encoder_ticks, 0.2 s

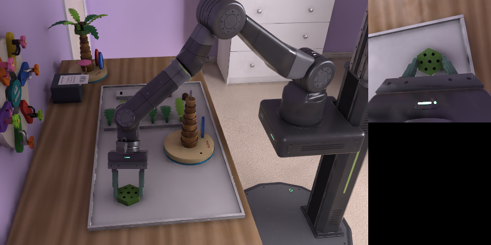R joints -20 64 60 37 49 93, 670 270 26, 5 50 -87, 99 -11 0, 61. Torso joints 436. Base. Camera 625 1091 838, -11 -81 -57, -99 12 2
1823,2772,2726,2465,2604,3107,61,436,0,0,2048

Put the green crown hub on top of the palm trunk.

1825,2738,2744,2456,2615,3123,51,436,0,0,2048
